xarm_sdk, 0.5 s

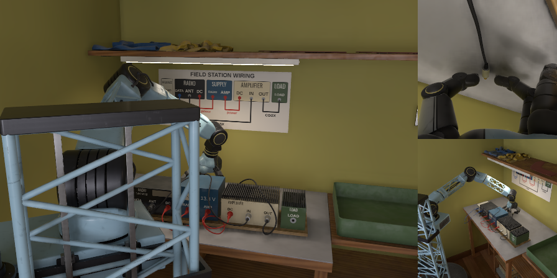R 732 -544 29, 32 4 -95, 1 100 4, 28, tips 0 -28 158, 30 120 161, 0 24 160, -30 121 160. Base. Camera -719 98 636, 88 -40 -24, -41 -91 1
arm.set_servo_cartesian([732.0, -544.4, 29.0, 177.5, 18.5, 178.9])
arm.set_gripper_position(158)
arm.move_thumb(0.0, -27.8, 158.1)
arm.move_index(30.3, 119.7, 161.4)
arm.move_middle(0.0, 23.9, 160.1)
arm.move_ring(-30.3, 121.0, 160.3)
base.move(0.0, 0.0, 0.0)

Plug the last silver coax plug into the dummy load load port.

arm.set_servo_cartesian([732.5, -545.8, 17.9, 176.7, 18.4, 178.3])
arm.set_gripper_position(160)
arm.move_thumb(0.0, -27.0, 158.1)
arm.move_index(30.3, 121.5, 159.3)
arm.move_middle(0.0, 24.6, 160.4)
arm.move_ring(-30.3, 124.9, 156.9)
base.move(-0.1, 0.0, 0.0)
